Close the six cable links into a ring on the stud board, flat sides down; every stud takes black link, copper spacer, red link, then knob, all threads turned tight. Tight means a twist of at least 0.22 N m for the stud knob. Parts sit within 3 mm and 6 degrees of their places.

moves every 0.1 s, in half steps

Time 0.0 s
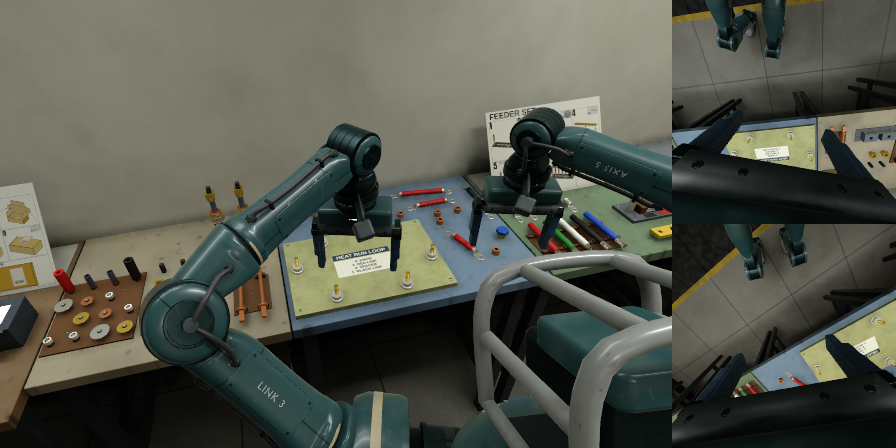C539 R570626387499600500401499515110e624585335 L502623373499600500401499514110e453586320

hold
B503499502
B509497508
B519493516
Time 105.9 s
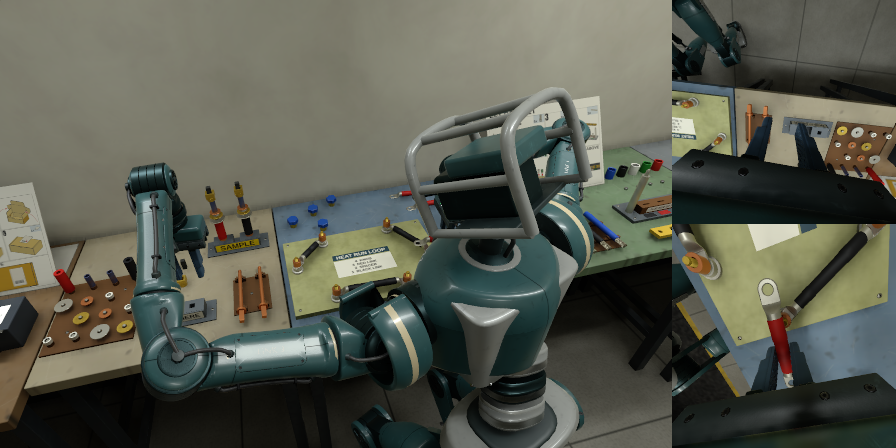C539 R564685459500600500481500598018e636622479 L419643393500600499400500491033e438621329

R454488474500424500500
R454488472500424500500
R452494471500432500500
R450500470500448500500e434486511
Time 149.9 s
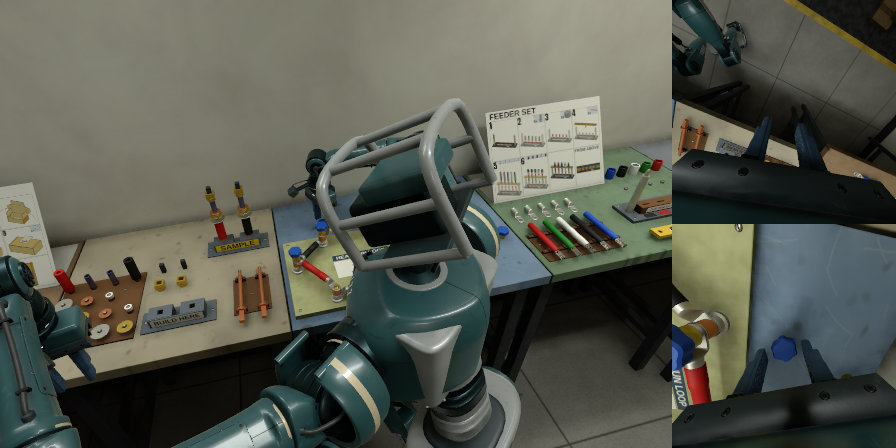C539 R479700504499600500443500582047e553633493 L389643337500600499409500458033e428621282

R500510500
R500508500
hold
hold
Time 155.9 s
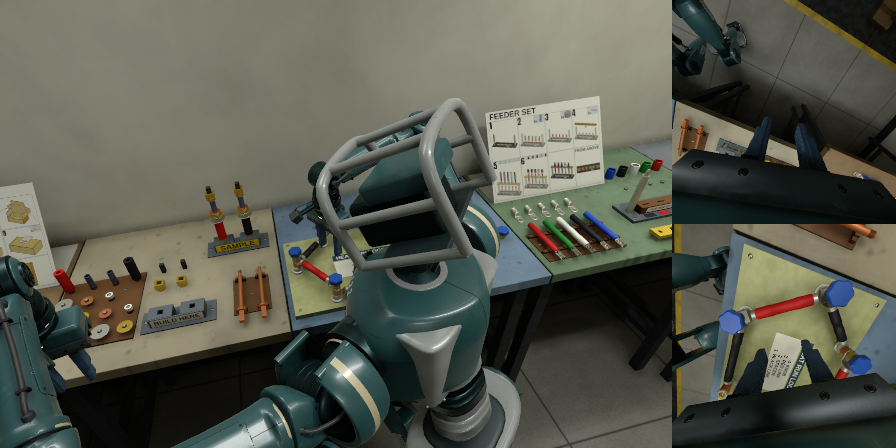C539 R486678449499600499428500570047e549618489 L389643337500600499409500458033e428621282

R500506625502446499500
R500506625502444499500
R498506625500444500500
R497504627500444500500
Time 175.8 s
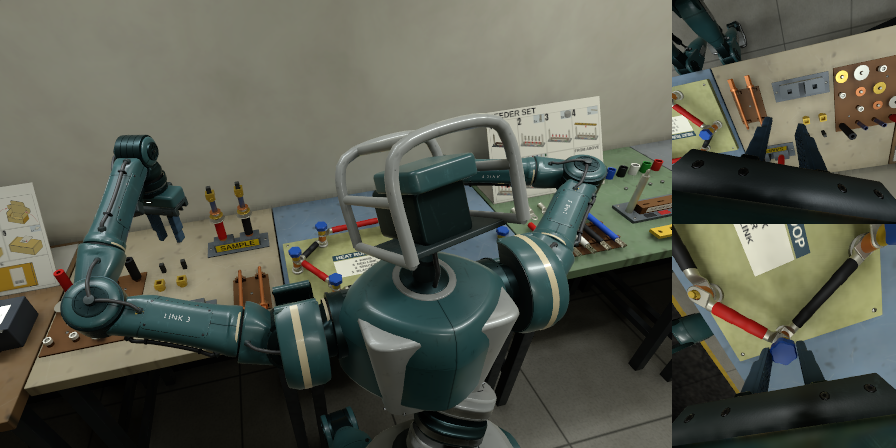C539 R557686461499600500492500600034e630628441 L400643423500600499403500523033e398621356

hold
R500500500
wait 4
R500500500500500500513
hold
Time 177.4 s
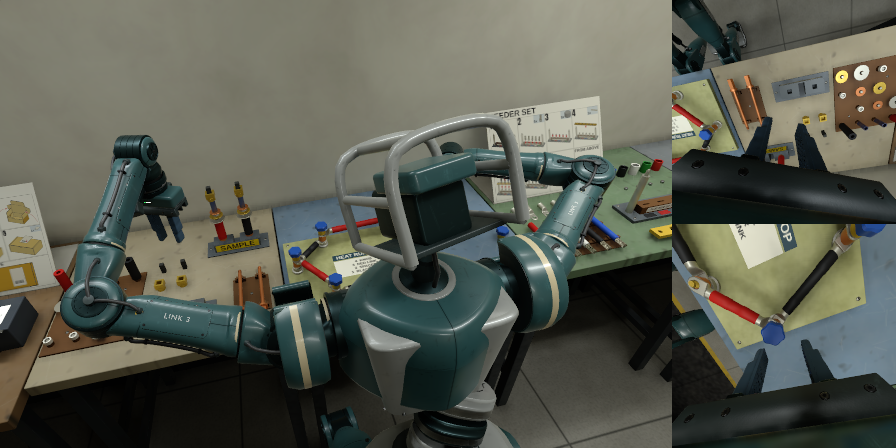C539 R564679465499600501495499600047e635628438 L400643423500600499403500523033e398621356

R602530537500530500500
R609534539500536500500
R609534539500538500500e545526449
R611534542501538498500e537520453
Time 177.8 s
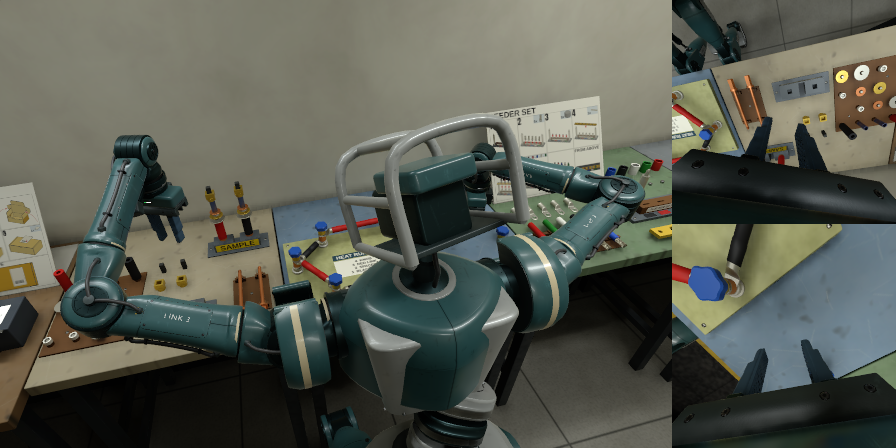C539 R586686474499600500520500598047e646635426 L400643423500600499403500523033e398621356

R607532541501536498500
R604532537500534500500
R591528532500526500500
R570522525501516498500
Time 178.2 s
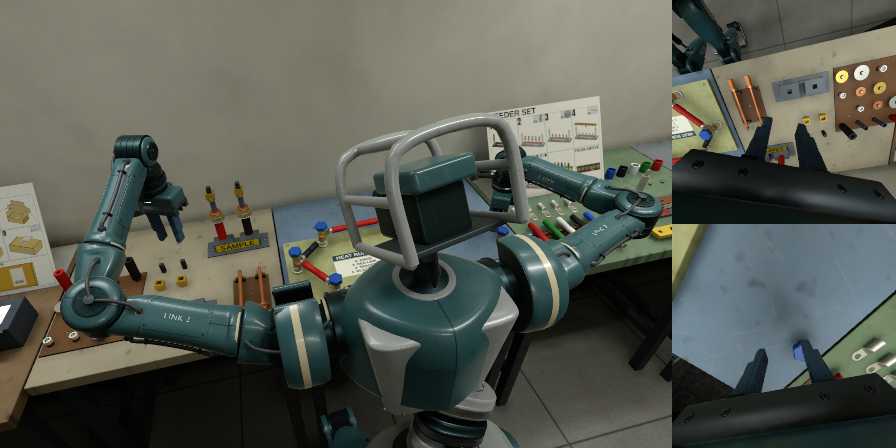C539 R608692482499600500543500590047e651639419 L400643423500600499403500523033e398621356

R545518518
R524516511
R511514505502500501500
R504512501
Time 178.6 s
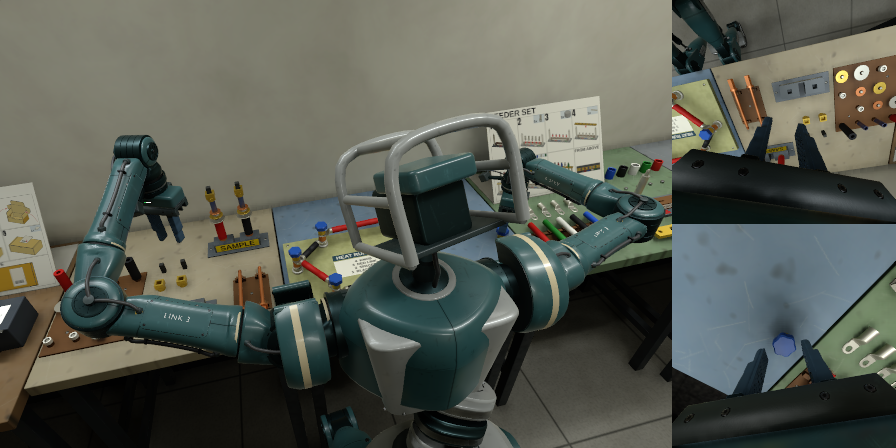C539 R615696484500600501545499589047e652640418 L400643423500600499403500523033e398621356

R500508500
R498506499
hold
hold
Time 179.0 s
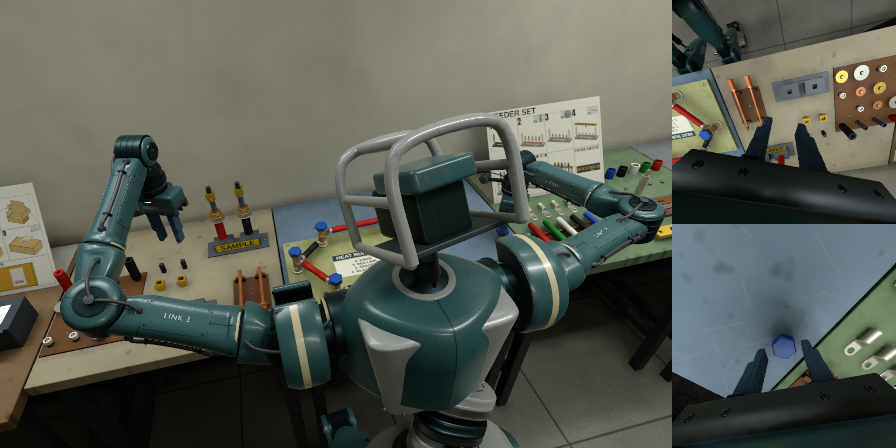C539 R615697484499600501545499589047e652641418 L400643423500600499403500523033e398621356

hold
R500502500
R500506500
R500508500
R500510500
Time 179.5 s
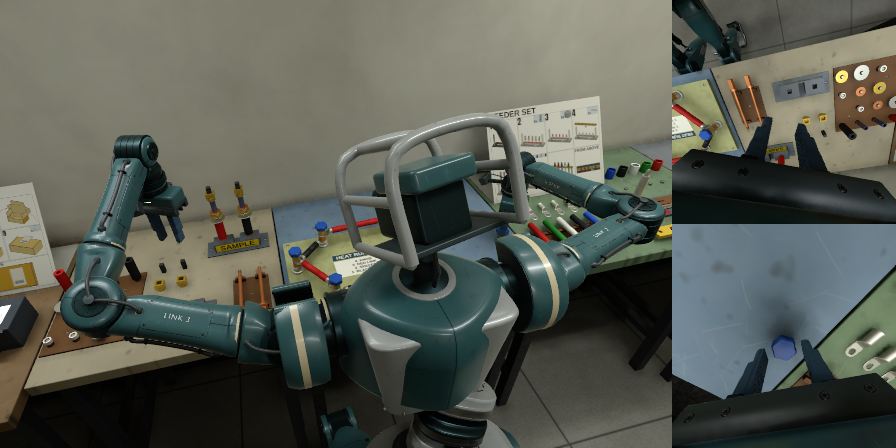C539 R615699484499600501545499589047e652641418 L400643423500600499403500523033e398621356

R500510500
R500510500
R500508500
R500508500
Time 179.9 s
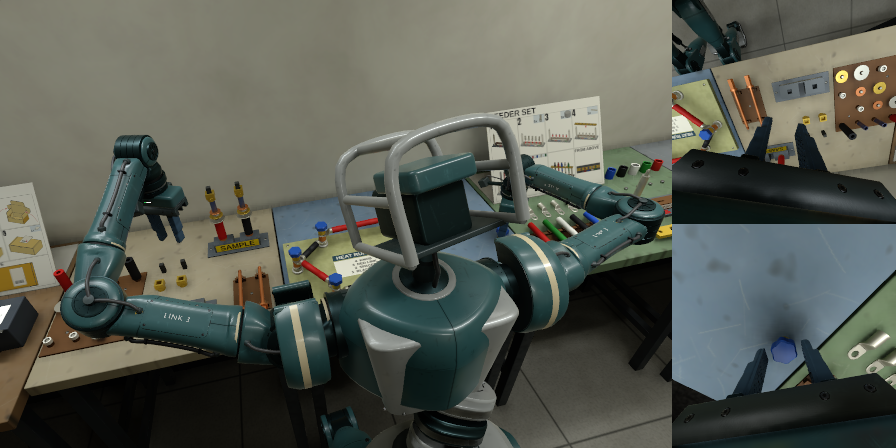C539 R615701484499600501545499589047e652641418 L400643423500600499403500523033e398621356

R500508500
hold
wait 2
R500500500500500500475
hold
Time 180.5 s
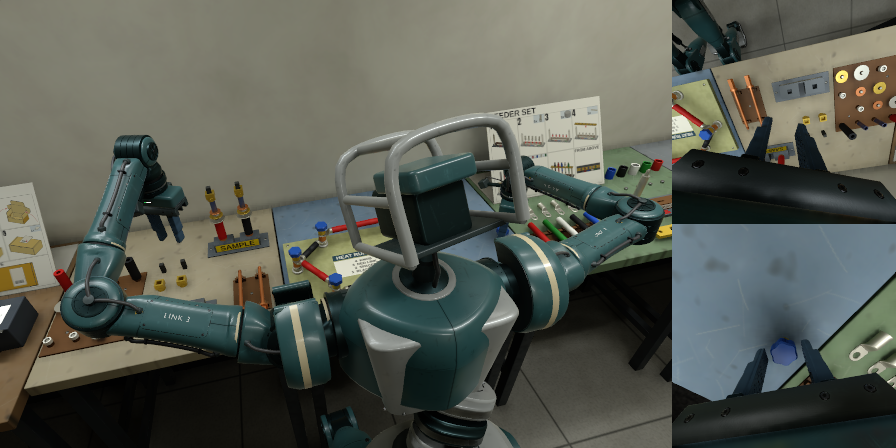C539 R615701484499600501545499589046e652641418 L400643423500600499403500523033e398621356

hold
hold
hold
hold
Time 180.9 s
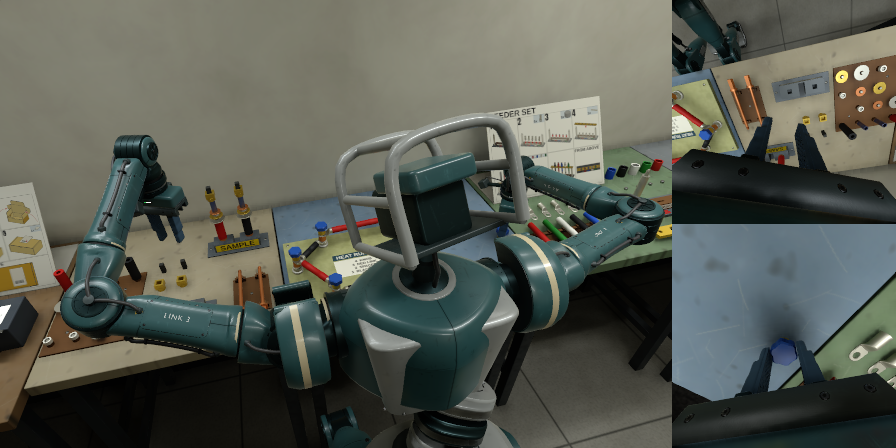C539 R615701484499600501545499589034e652641418 L400643423500600499403500523033e398621356

R499486498
R500466494
R488446484
R469434472498502499500
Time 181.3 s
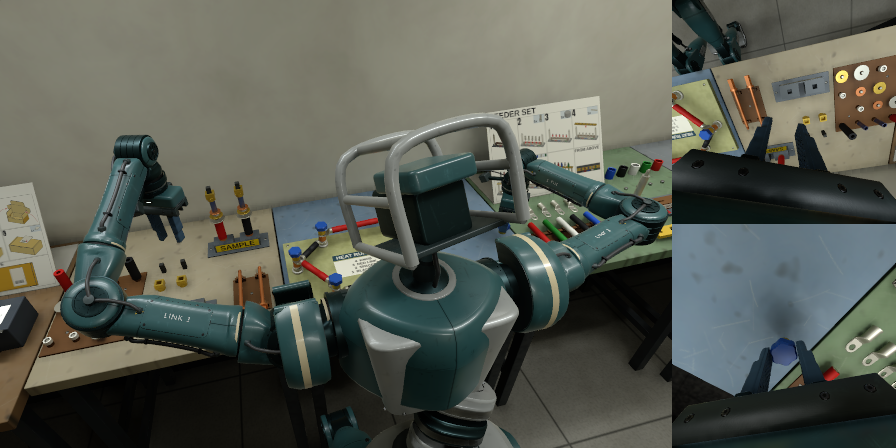C539 R613693482499600501546499589034e653641417 L400643423500600499403500523033e398621356

R440440457498506499500
R412460444498510499500e493480510
R396474437500512500500
R392478436499516502500
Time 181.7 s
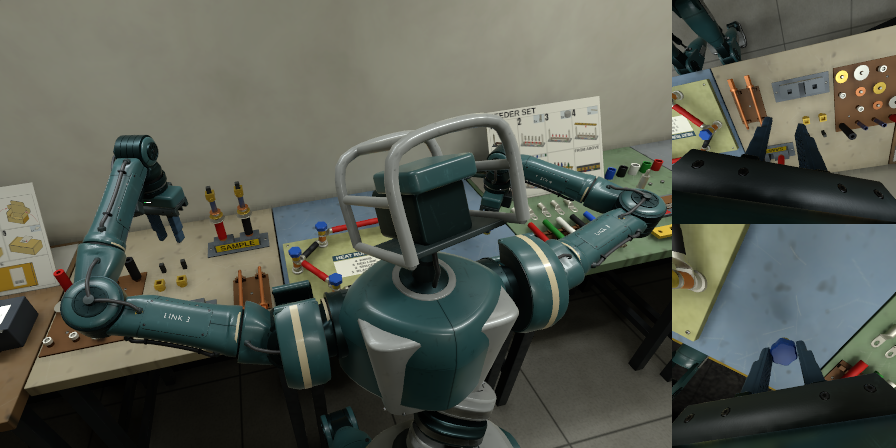C539 R594685470500600501552499585034e651637419 L400643423500600499403500523033e398621356

R390480434498516501500
R389480433498518501500
R388480435500518500500e452460556
R390480436499518502500e441452557
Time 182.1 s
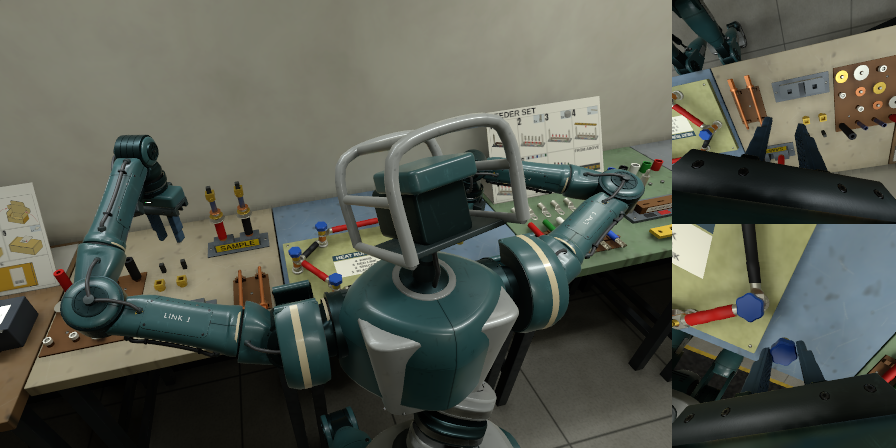C539 R571680456500600501563499578034e644631429 L400643423500600499403500523033e398621356

R388480435499516502500
R387480437499516502500
R389480437499516502500
R393482439499514502500
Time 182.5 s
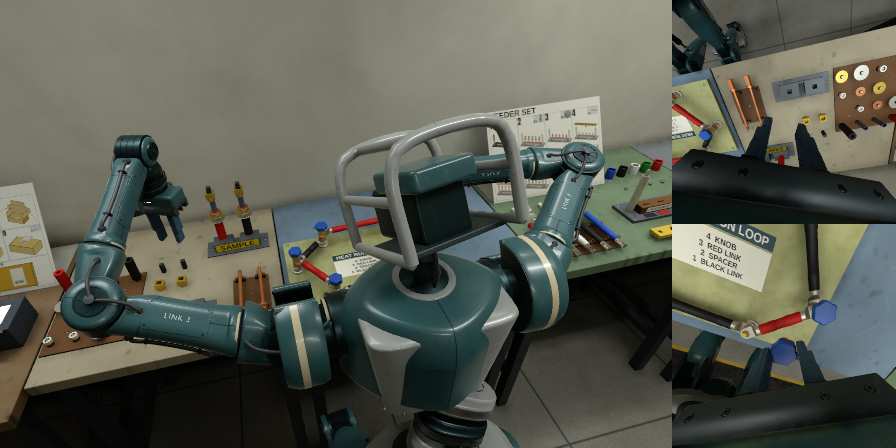C539 R548676442500600500571500570034e626620442 L400643423500600499403500523033e398621356

R409494448499508502500e407458537
R434514463499504502500
R460528480
R482530490
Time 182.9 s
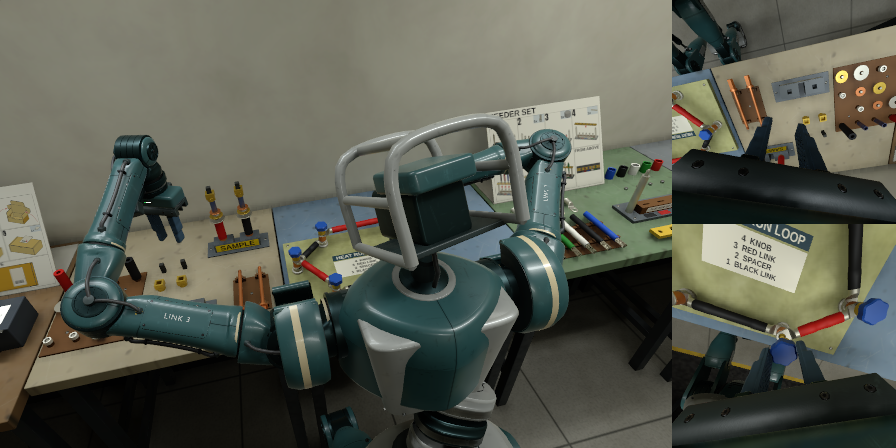C539 R536680435500600500573500568034e610615448 L400643423500600499403500523033e398621356

R494524498
R498516499
R499510502
R500506500
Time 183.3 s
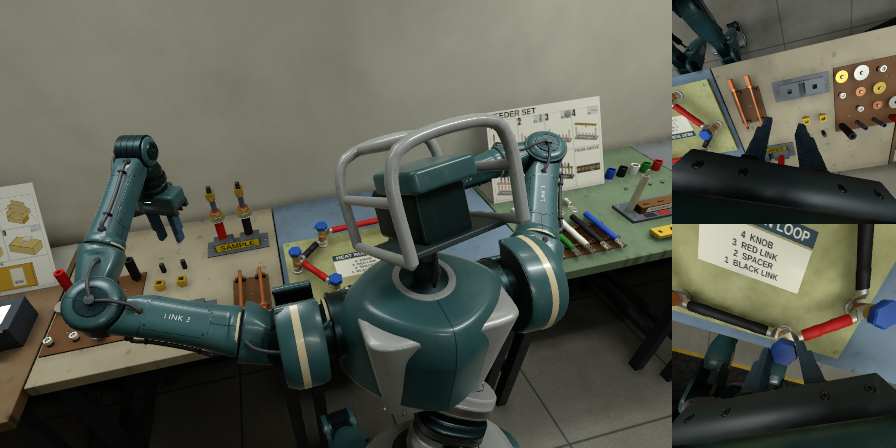C539 R535683435499600500573501568034e609617449 L400643423500600499403500523033e398621356

hold
hold
R499500502
hold
hold
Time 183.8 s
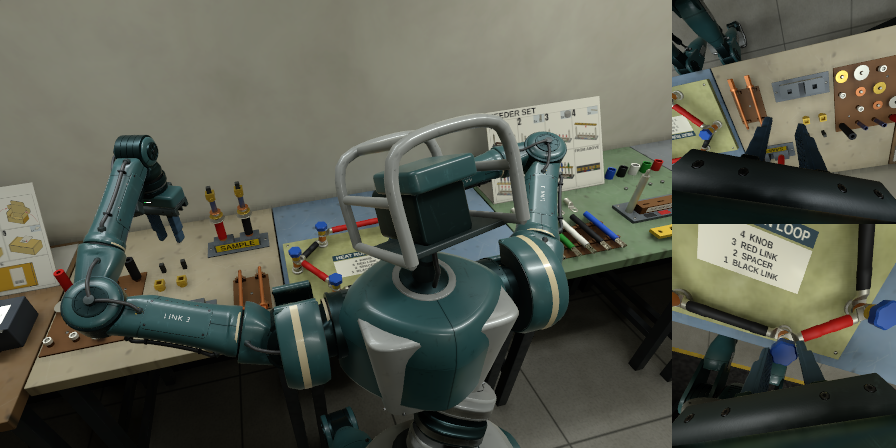C539 R535683435499600500573501568034e609617449 L400643423500600499403500523033e398621356

R500502500
R500504500
R501508498
R501508498
